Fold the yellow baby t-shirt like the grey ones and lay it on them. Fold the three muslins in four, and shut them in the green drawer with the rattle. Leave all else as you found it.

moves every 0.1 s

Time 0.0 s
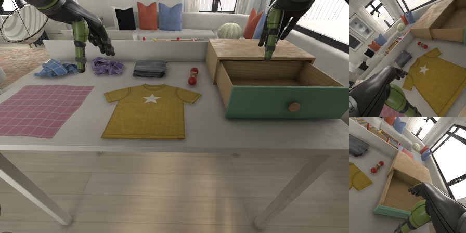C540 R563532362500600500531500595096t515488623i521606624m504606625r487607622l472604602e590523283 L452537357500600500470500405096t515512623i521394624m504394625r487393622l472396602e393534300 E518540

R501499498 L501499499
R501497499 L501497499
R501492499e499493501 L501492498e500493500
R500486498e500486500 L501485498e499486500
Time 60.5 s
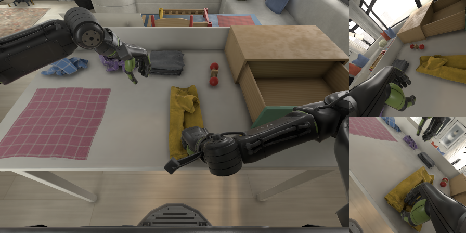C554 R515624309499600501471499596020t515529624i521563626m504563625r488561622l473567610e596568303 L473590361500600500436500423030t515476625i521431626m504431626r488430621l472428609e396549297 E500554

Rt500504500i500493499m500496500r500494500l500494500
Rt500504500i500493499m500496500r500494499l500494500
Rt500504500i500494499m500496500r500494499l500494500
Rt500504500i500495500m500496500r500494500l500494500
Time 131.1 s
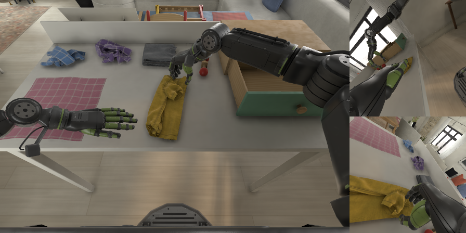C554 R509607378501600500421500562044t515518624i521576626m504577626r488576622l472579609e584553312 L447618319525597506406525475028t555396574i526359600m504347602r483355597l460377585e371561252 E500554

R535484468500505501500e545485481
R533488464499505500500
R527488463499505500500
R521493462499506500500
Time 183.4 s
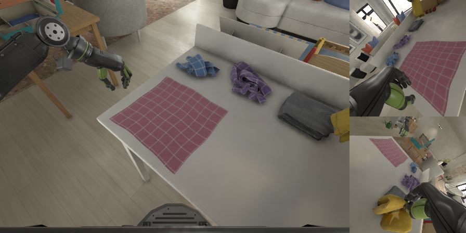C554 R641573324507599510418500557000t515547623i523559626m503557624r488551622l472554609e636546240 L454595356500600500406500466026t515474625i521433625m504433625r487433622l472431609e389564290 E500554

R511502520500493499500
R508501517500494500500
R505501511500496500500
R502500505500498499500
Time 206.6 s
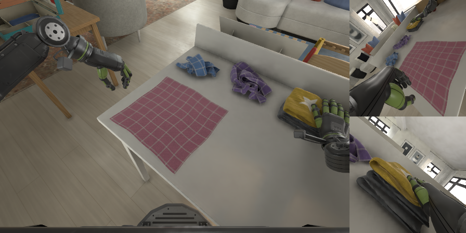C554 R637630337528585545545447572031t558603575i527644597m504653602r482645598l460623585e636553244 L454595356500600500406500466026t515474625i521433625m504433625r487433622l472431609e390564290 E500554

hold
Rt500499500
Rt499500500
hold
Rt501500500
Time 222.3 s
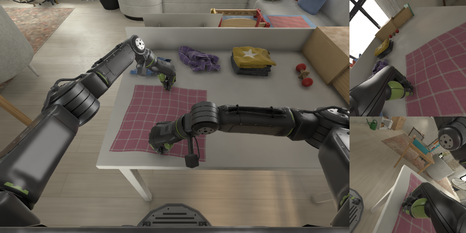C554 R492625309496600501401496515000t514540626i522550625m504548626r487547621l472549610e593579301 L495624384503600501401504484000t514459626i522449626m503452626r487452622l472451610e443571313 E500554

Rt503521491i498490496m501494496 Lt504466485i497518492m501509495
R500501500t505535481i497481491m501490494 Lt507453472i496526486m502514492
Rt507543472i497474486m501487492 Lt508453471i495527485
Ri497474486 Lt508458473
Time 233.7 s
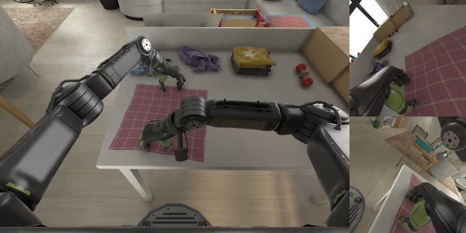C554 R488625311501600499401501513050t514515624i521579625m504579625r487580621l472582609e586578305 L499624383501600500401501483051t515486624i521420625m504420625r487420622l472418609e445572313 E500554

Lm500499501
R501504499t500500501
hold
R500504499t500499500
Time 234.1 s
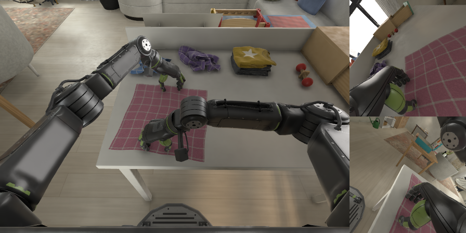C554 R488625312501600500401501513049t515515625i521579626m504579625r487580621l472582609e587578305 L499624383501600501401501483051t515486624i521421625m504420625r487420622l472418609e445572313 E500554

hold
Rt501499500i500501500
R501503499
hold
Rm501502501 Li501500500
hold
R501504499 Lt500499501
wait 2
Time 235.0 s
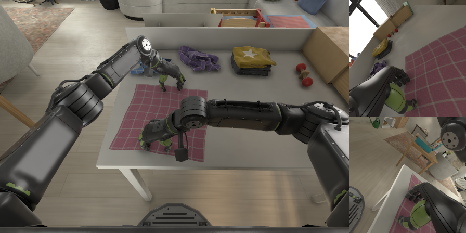C554 R488625312501600500401501513050t515515624i521579626m504579625r487580621l472582609e587578305 L499624383501600501401501484050t515486625i522421625m504420625r487420622l472418609e445572313 E500554

R500503499 L498504499500500500500
Rt500498500i499501500m500502501 Li499500500
hold
Rm499502500 Lt500500499
hold
R501503499
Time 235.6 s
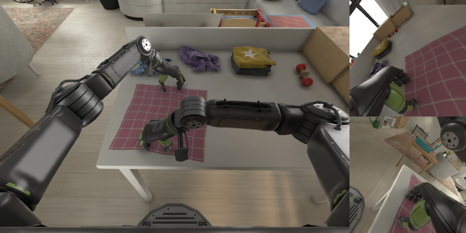C554 R488625312501600500401501513051t515514624i520580625m504580625r487580621l472582609e586578305 L499624383501600501401501484050t515486624i521421625m504420625r487420622l472418609e445572313 E500554

Ri501500500 L498504498t499500500
Rm500501501 Lm499500500
Ri501499500
hold
hold
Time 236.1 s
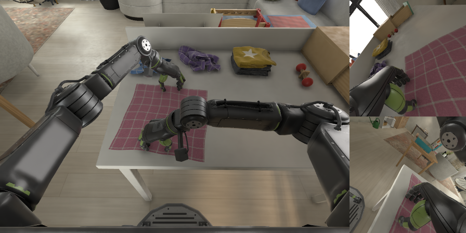C554 R488625312501600500401501513051t515514624i521580625m504580625r487580621l472582609e587578305 L499624383501600501401501484050t515486624i521421625m503420625r487420622l472418609e444572313 E500554

hold
Rt500504500i500495500m500495500r500495500l500494500 Lt500495500i500505500m501505500r500505500l500505500
R501504499t500505500
Ri500495500m500495500r500495500l500494500 Lm500505500r500505500l500505500
Ri500495500m500495500r500495500l500494500 Lt500495500i500505500m500505500r500505500l500505500
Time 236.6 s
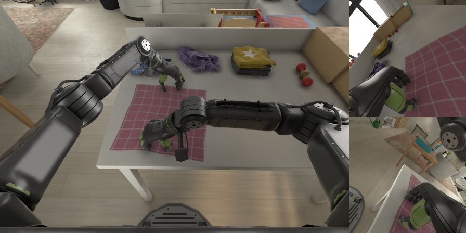C554 R488625312501600500401501513045t515516624i521575626m504575625r487575621l472576609e587578305 L499624383501600501401501484044t515484624i520424625m504425625r487425622l472423609e444572313 E500554

Rt500505500i500495500m500495500r500495500l500494500 Lm500505500r500505500l500505500
R500503499t500499500i500494500m500495500r500495500l500494500 Lt501500500i501505500m500505500r500505500l500505500
Rt500499500i500494500m500495500r500495500l500495500 Li501505500m500505500r500505500l500505500
Ri500494500m500495500r500495500l501495500 Li500505500m500505500r500505500l500505500
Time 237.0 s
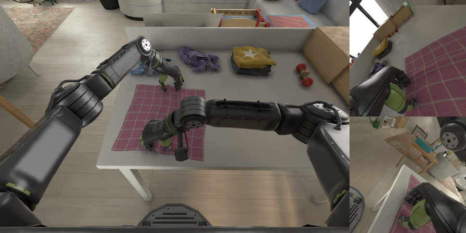C554 R488625312501600500401501513039t515516624i521570626m504569625r487568621l472567609e586578305 L499624383501600501401501484038t515484624i521430625m504432625r487432622l472431609e445572313 E500554

Ri500494500m500495500r500495500l501495500 Li500505500m500505500r500505500l500505500
Ri500494500m500495500r500495500l500495500 L498505498i500505500m500505500r500505500l500505500
R502504499i500493500m500495500r500495500l500495500 Lt500499500i500505500m500505500r500505500l500505500
Ri500493499m500495500r500495500l500495500 Li500505500m500505500r500505500l500505500
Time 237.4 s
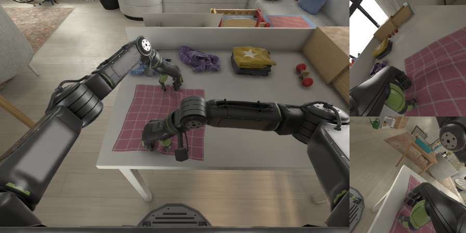C554 R488625312500600500401500513033t515516624i521564626m504562625r487561622l472561609e587579305 L499624383502600501401502484033t515484624i521434625m504438625r487439622l472437609e444572313 E500554

Ri500492499m500495500r500495500l500495500 Li500505500m500505500r500505500l501505500
Ri500493499m500495500r500495500l500495500 Li500505500m500505500r500506500l501505500
Ri500495500m500495500r500495500l500495500 Li500505500m500505500r500506500l500505500
Ri500495500m500495500r500495500l500495500 L497504499i500505500m500505500r500506500l500505500
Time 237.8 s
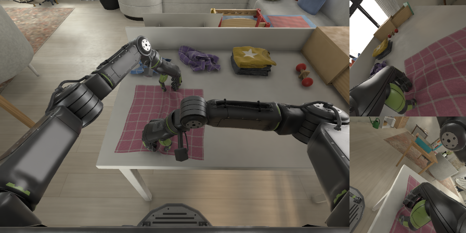C554 R488625312501600500401501513025t515517624i521556625m504556625r487555622l472554609e586578305 L499624383502600501401502484027t515484624i521440626m504444625r487446622l472444609e444572313 E500554

Ri500495500m500495500r500495500l500495500 Li500505500m500505500r500506500l500505500
R501503499i500495500m500495500r500495500l500495500 Li500505500m500505500r500506500l500505500
Ri500495500m500495500r500495500 L498505498i500505500m500505500l500505500
Ri500495499m500495500r500496500 Li500506500m500505500
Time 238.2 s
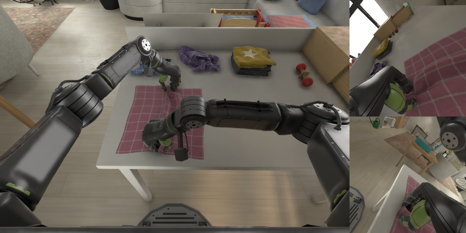C554 R488625312501600500401501513018t515517624i521550625m504549625r487549622l472549609e586578305 L499624383502600501401502484020t515483624i521446626m504451625r487452622l472450609e445572313 E500554

Rt501515498i499496498m500498499 Li500505500m500504500
R501504498t502533492i498488494m501495496 Li500506499
Rt505546483i498481490m501491494 Lt501484498i500505498m500502499
R499502499t505539481i499480489m501489494 Lt503466492i499513494m501506497
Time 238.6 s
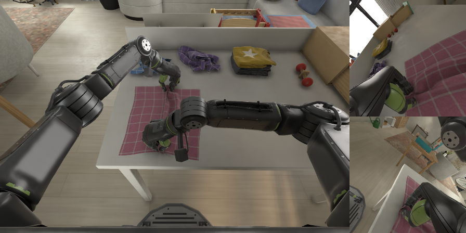C554 R488626312501600500401501513000t515533622i519545623m505545623r487547622l472549609e586579305 L499624383501600501401501484008t515478624i521454624m504455624r487453622l472451609e444572313 E500554

Rt505537481 L498504499t505452482i498519490m501510494
R500503499t505537481i498478488m500490495 L499503499t505459480i496518490m501510494
Rt506538480 Lt504460480
Rt506539480m501490495 Lt504460479i496523487
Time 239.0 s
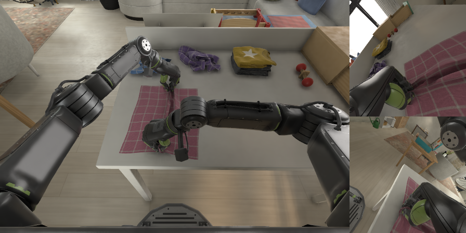C554 R488626312501600500401501513000t515534622i521544624m504544624r487547622l472549609e587579305 L499625382501600501401501484000t517466623i521453625m504456624r487453622l472451609e444572313 E500554

Rt506539479
L499504499t504460478
hold
Rt506540479 Lt504460478
hold
R500504498
hold
Rt506539478
R500503498
hold
hold
L499503499
hold
hold
L499504499
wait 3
R499498498 L499498499
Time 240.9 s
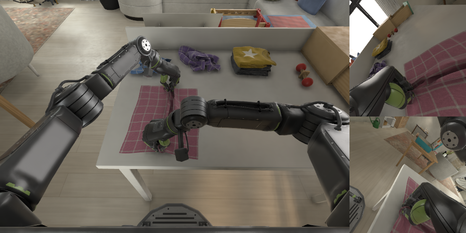C554 R488626312501600500401501513000t515535623i521546624m504544624r487547622l472549609e587578305 L499624382501600500401501484000t517466623i521453625m504457624r487453622l472451609e445572313 E500554

R499490498 L498491498
R498480498 L498481498
R498473498 L497472497t504460478
R497471497 L495470496500499500500
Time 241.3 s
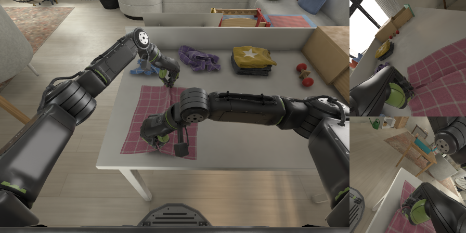C554 R488619311501600499401501513000t515536623i521546624m504544624r487547622l472549609e586575306 L498618381501600500401501484000t517465623i521452625m504457623r487453622l472451609e441570313 E500554

R496471497500499501500 L494471497500498500500
R495472497 L491472498
R494472498500499500500 L489472498499498501500
R493473497500499500500 L488472498499498501500
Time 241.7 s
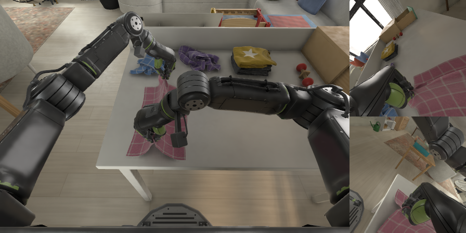C554 R485605310500600499401500511000t515536623i521546624m504544624r487547622l472549609e584569309 L494604381500600500402500481000t517465623i521452625m504457623r487453622l472451609e436566313 E500554

R492473496 L488472497500498500500
R492474496500499500500 L487473497
R492474497 L487474498500499500500
R492474497 L486475498e491484501
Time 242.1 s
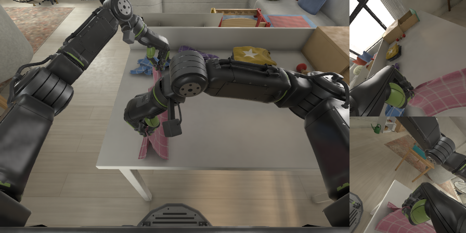C554 R482595310500600499401500510000t515536623i521546624m504544624r487547622l472549609e580563312 L489595380500600500402500479000t517465623i521452625m504457623r487453622l472451609e431562313 E500554

R492474497 L486474498e492484501
R491475497 L485474498
R491476497 L486476498
R493480498 L488480499
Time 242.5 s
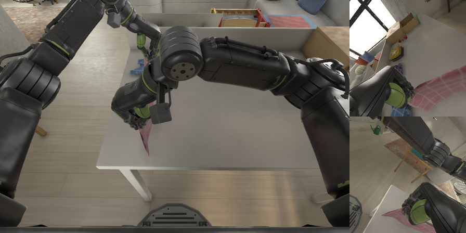C554 R478584309500600499401500510000t515536623i521546624m504544624r487547622l472549609e575557314 L482583380500600500402500479000t517465623i521452625m504457623r487453622l472451609e427556313 E500554

R494485498 L491486499
R497492498 L495492498
hold
L501499499
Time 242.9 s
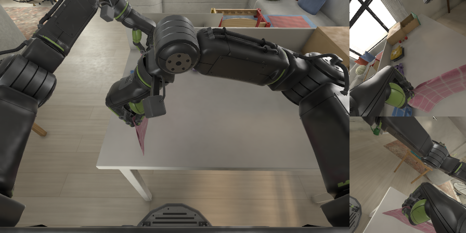C554 R477581309500600499401500510000t515536623i521546624m504544624r487547622l472549609e572554315 L480580380500600500402500479000t517465623i521452625m504457623r487453622l472451609e426554313 E500554

hold
hold
hold
hold
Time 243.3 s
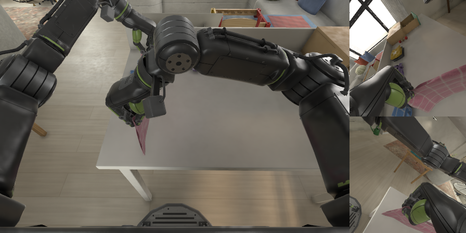C554 R477581309500600499401500510000t515536623i521546624m504544624r487547622l472549609e572554315 L480581380500600500402500479000t517465623i521452625m504457623r487453622l472451609e426554313 E500554

hold
hold
hold
hold
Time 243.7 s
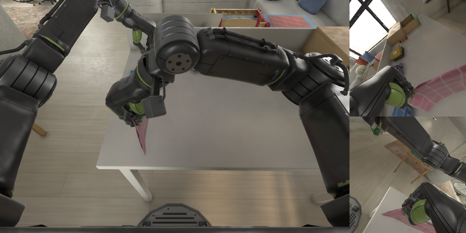C554 R477581309500600499401500510000t515536623i521546624m504544624r487547622l472549609e572554315 L480581380500600500402500479000t517465623i521452625m504457623r487453622l472451609e426554313 E500554

hold
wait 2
R503503499 L502502499
R506508500 L504507499
R509513501 L507513499
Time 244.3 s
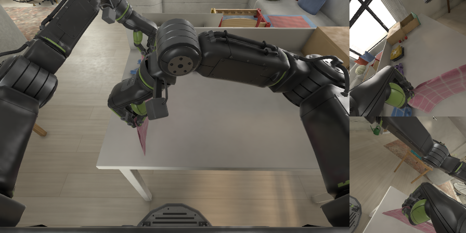C554 R478583309500600499401500510000t515536623i521546624m504544624r487547622l472549609e574556315 L481582380500600500402500479000t517465623i521452625m504457623r487453622l472451609e426555313 E500554

R511516501e514508496 L509516499
R512517500 L510517498
R512516500 L511515498
R512516499 L512515498
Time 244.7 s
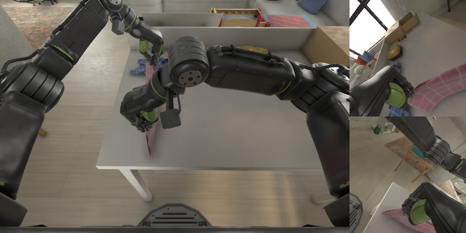C554 R482590310500600499401500510000t515536623i521546624m504544624r487547622l472549609e579559313 L484589380500600500402500479000t517465623i521452625m504457623r487453622l472451609e428559313 E500554

R514516498501499500500 L513516498
R515515499 L513515498
R515514499 L514515499500501500500
R515515499 L515514499
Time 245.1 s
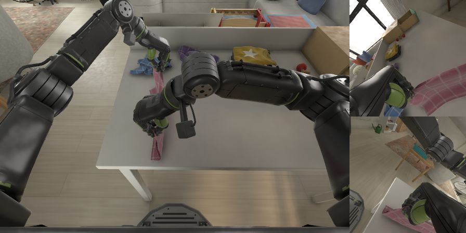C554 R488597310500600500400500510000t515536623i521546624m504544624r487547622l472549609e586564309 L490596380500600500402500479000t517465623i521452625m504457623r487453622l472451609e431563313 E500554

R516515499 L516514498
R516514499500499500500 L516514498
R515514499 L515514498
R515514498 L515513499501501500500
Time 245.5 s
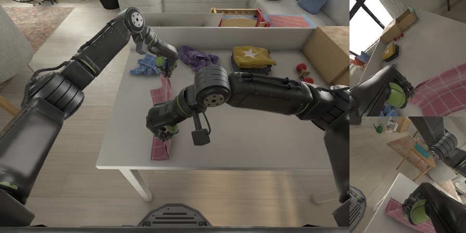C554 R494603309500600500400500509000t515536623i521546624m504544624r487547622l472549609e593568305 L496602380500600499402500480000t517465623i521452625m504457623r487453622l472451609e436566314 E500554

R515514499 L515513499
R516514499501500500500 L515514498
R516514499 L515514498
R515514499 L515513498
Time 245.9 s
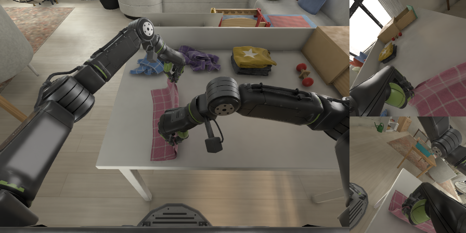C554 R501610309500600501400500508000t515536623i521546624m504544624r487547622l472549609e600571300 L503609380500600500402500480000t517465623i521452625m504457623r487453622l472451609e441568314 E500554

R515514499 L515513499
R515514498 L514513499
R516513499 L515512498
R516512499 L515512498
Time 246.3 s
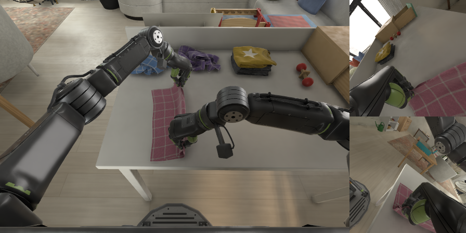C554 R509617309500600501400500508000t515536623i521546624m504544624r487547622l472549609e606573294 L510616380500600500402500480000t517465623i521451625m504457623r487453622l472451609e448570313 E500554

R516512499 L515511498e517497501
R517511498 L516510498e518494501
R517509499 L516508499e521494501
R514507499 L514507498e519495500
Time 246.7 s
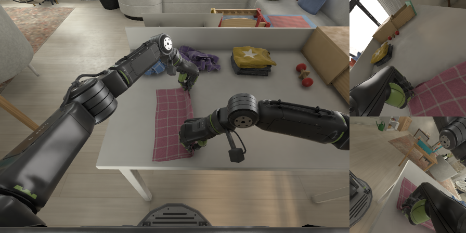C554 R516622309500600501400499508000t515536623i521546624m504544624r487547622l472549609e612573288 L517621379500600500402500480000t517465623i521451625m504457623r487453622l472451609e455569313 E500554

R510505499 L509504498
R505502499 L504500499
hold
hold
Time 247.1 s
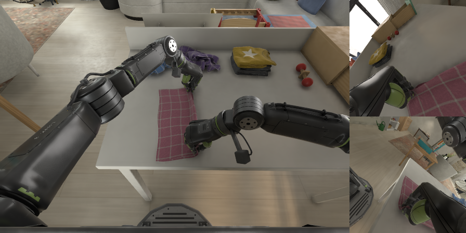C554 R519624309499600501400499509000t515536623i521546624m504544624r487547622l472549609e614573286 L520623380500600500402500480000t517465623i521451625m504457624r487453622l472451609e458568313 E500554

hold
L499499498
Rt505538480i497478487 Lt504462479i496525486m501508495
Rt503527488i499489494m500500498r499507501l498507501 Lt502472487i498513493m500498498r499493501l498493501
Rt501502499i500512501m500516501r499517501l498517502 L499499499t499497498i500491500m500485501r499483501l498483502
R500499499499500500500t500481502i501529502m500526501r499525500l500524501 L500499499t497518502i500474501m500469502r499477500l499477501
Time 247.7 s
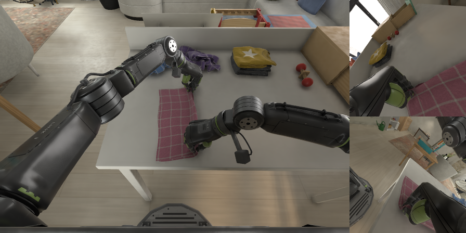C554 R519624309500600501400500509000t514538622i518551625m504550624r486555623l470556610e614573286 L520623380500600500402500480000t517462622i522448625m504451623r486445623l470443611e459568313 E500554

R502499499t501477503i502524501m501528501r501518500l502522499 L502498499t497523503i499475500m500472502r500479499l502479499e506494501
R504499500t500480502i502519499r502510499 L504498498t498520502i499481499m500481500r502487499l502487498e506494501
R506499499t500493500i501507499m500508500r501507499l501507499 L505498498500498500500t500507500i500493499m500493500r501493499l502493498e506496500
R507498499i501503500 L507498498500496499500m500498500l501497499e505498501
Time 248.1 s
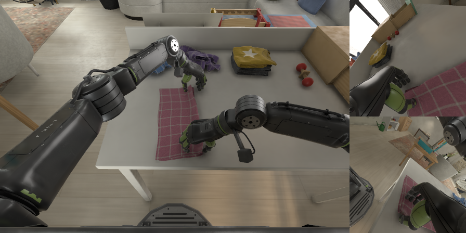C554 R521623309499600500400499508045t515517625i521576625m504577626r488573622l472578610e616572284 L522622380500600500402500480045t514483625i521424625m504423625r487425622l472423610e460566313 E500554

R508499499500501499500 L508498498500496499500e505498500
R509499499500502499500i500499500 L509499498500496500500m500501500r500499500
R510499499501503500500 L510499498500495500500i500501500
R511499499500504500500 L511498498500494500500
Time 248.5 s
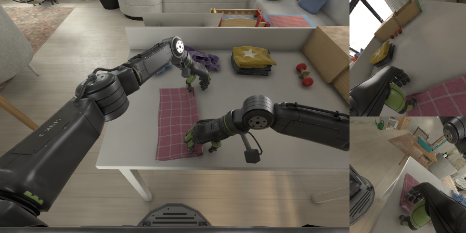C554 R526623309500600500401500511046t515516624i521577625m504577625r487577621l472579610e619571281 L527622380500600500404500473046t515484624i521423625m504423625r487423621l473421609e462565313 E500554

R512498499500505500500 L511497497500493500500
R511494503500506500500 L510493494501492500500
R510489506500508500500 L509489491501491500500
R508483508500511500500 L507483490500490500500
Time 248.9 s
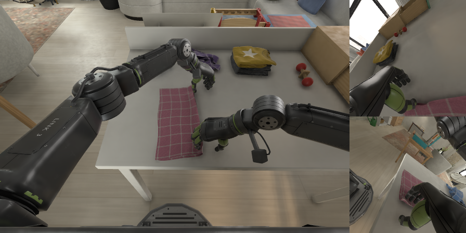C554 R531621311499600500402500521046t515516624i521577625m504577625r487577621l472579610e622568277 L531620378500600500408500461045t515484624i521423625m504423625r487423621l473421609e459564314 E500554

R506478508500513500500 L506478489500489499500
R503472508500515499500 L503471489500488499500
R499469508500515499500e501487505 L499469489500488500500
R497479504500509500500 L497479493500492500500
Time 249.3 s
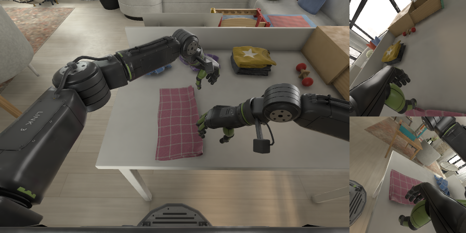C554 R532610315500600500409500541046t515516624i521577625m504577625r487577621l472579610e624563277 L533609374500600501416500446045t515484624i521423625m504423625r487423621l473421609e452558316 E500554

R498492501
L499499499
hold
R499499500500501500500 L498498498500499499500
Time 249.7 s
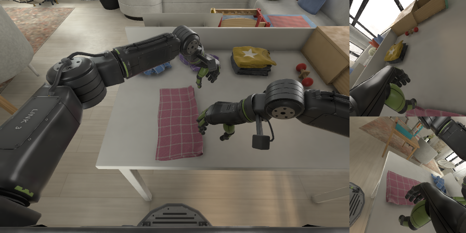C554 R532608315500600500410500543046t515516624i521577625m504577625r487577621l472579610e624563277 L533608373500600500417500444045t515484624i521423625m504423625r487423621l473421609e451557316 E500554

R499499502500503500500 L489497494499497499500
R498499505500507501500 L478496490499494499500
R497498510499511501500 L468495485499491499500
R496498515499514501500 L461495480499488498500
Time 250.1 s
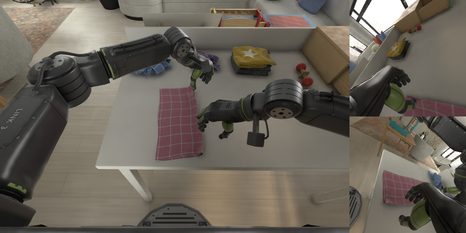C554 R532608318498600499415499552046t515516624i521577625m504577625r487577621l472579610e623563278 L525606370501600499422500437045t515484624i521423625m504423625r487423621l473421609e440556316 E500554

R495498518499515501500 L459496478499487498500
R494499519499515502500 L462497477498487498500
R494499520499515502500 L466498476498487498500
R493500520499516502500 L468499475498486498500e466498488
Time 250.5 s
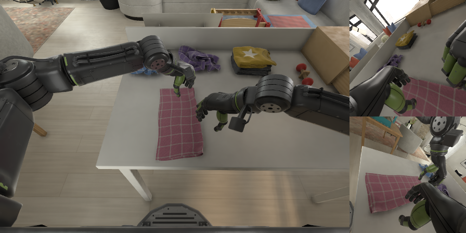C554 R530608327496600498429499570046t515516624i521577625m504577625r487577621l472579610e620566282 L509605361505600499437502423045t515484624i521423625m504423625r487423621l473421609e420556312 E500554

R490503522499516502500 L470504474498485498500
R486507523499516502500 L472509474499485497500
R481513525499516502500 L475516473499484497500
R478518525499516502500 L478521474499484498500
